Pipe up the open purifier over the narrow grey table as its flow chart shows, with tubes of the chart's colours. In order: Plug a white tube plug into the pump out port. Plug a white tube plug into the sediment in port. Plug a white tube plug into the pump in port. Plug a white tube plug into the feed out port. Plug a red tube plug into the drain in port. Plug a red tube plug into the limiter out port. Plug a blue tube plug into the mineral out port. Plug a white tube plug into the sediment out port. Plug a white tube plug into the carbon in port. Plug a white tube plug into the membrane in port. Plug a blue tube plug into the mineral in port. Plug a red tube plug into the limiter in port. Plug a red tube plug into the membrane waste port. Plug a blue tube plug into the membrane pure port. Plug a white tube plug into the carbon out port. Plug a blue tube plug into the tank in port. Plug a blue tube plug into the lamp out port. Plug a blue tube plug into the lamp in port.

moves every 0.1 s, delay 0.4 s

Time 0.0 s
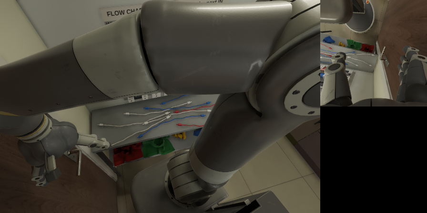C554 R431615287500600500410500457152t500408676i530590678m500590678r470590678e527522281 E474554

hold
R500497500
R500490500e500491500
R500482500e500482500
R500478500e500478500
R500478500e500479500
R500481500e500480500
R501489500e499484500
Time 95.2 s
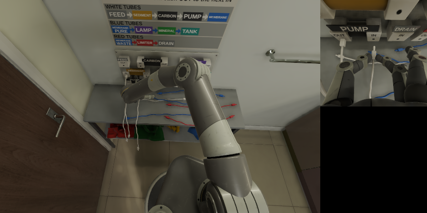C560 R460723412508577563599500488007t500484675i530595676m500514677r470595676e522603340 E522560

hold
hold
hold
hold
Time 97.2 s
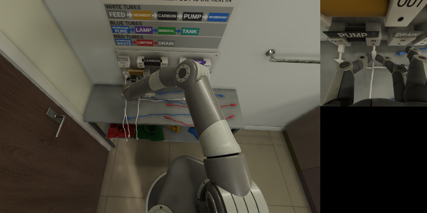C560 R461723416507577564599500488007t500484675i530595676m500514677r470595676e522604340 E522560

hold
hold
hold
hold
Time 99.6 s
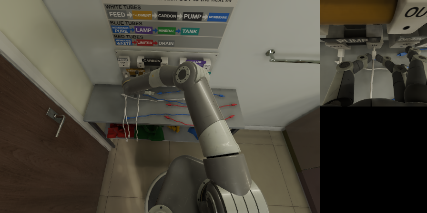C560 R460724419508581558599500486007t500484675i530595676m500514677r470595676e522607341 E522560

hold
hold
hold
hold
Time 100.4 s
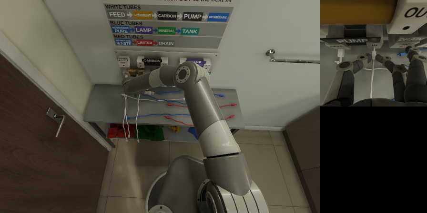C560 R460724419507581558599501487007t500484675i530595676m500514677r470595676e522607341 E522560

R501498499519499497500
R501498499519498498500e488512498
R501499499518498498500
R501500499518499499500
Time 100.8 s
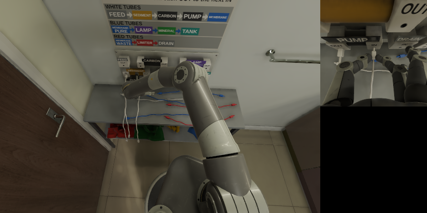C560 R460724419508575566599500487007t500484675i530595676m500514677r470595676e520606340 E522560

R500500500518499499500
R499501502
R500499506
R501498508
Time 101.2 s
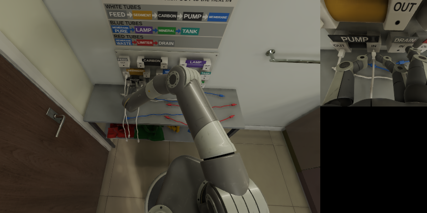C560 R461723419508554584600500490007t500484675i530595676m500514677r470595676e514610339 E522560

R501499509
R500499508
R500499507
R501500508500499500500
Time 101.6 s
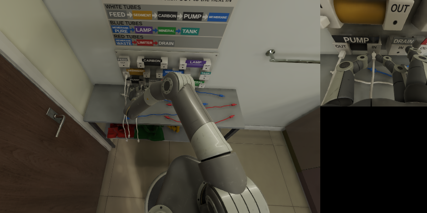C560 R461723420508541591600500491007t500484675i530595676m500514677r470595676e511616338 E522560

R502500509
R502500510
R501500510
R501500509
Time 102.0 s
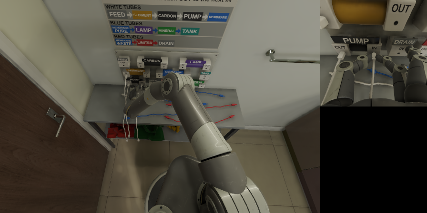C560 R461724421508541591600500491007t500484675i530595676m500514677r470595676e511616338 E522560

hold
R501499504
R500499500
R500499499
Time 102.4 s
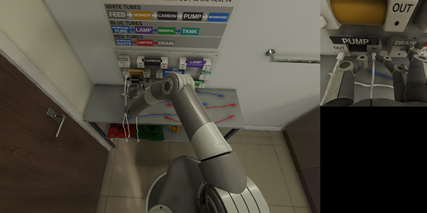C560 R461724422507541591600500492007t500484675i530595676m500514677r470595676e511617338 E522560

hold
R500499500
hold
hold
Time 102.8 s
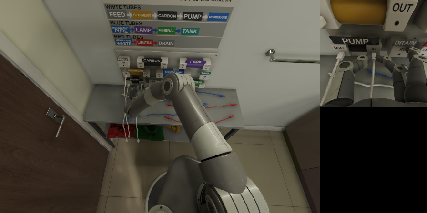C560 R461724421507541591600500492007t500484675i530595676m500514677r470595676e511616338 E522560

R500499499
R499499497
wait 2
Rt500511495m500482492
Rt500499500m500499500
Rt500498500m500501500
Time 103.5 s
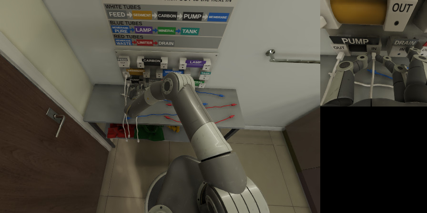C560 R461724421508541591600500492007t500484675i530595676m500514677r470595676e511616338 E522560

Rt500497500m500502500
Rt500497500m500502499
hold
R501500500t500498500m500501499
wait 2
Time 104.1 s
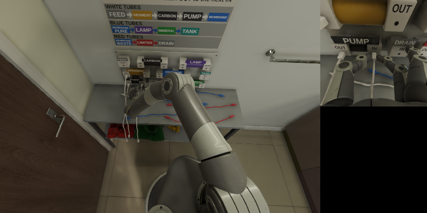C560 R461724421507541591600500492013t500481675i530595676m500518678r470595676e511616338 E522560

R501500500t500499500i500513493r500513493
Ri500517491m500501500r500517491
R501500500t500499500i500521487m500501501r500517490
Rt500499500i500514490r500515489
R499498496i500509493r500513490
